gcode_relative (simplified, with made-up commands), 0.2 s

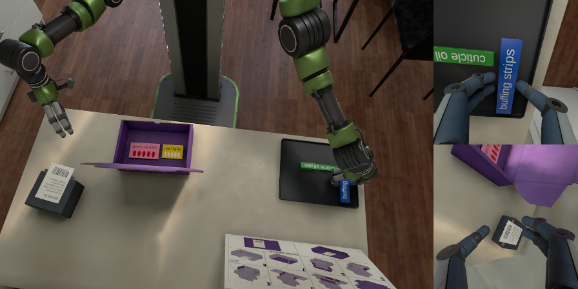R 513 -286 161, 58 40 -71, 59 39 71, 55, tips 0 -36 145, 12 35 147, -12 36 147. L 526 601 21, -1 0 -100, 0 100 0, 34, tips 0 26 146, 12 -25 147, -12 -26 146. Base. Camera 879 193 1034, -39 -3 -92, -12 99 2

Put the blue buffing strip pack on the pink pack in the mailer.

T1 G91 G1 X0.0 Y0.0 Z0.0 A0.0 B0.0 C0.0 S54.8
T2 G91 G1 X-0.2 Y0.4 Z-0.3 A0.3 B-0.3 C-0.4 S26.0
T2 M100 (thumb) 0.0 -2.7 0.0
T2 M100 (index) 0.0 2.5 0.0
T2 M100 (middle) 0.0 2.5 0.0
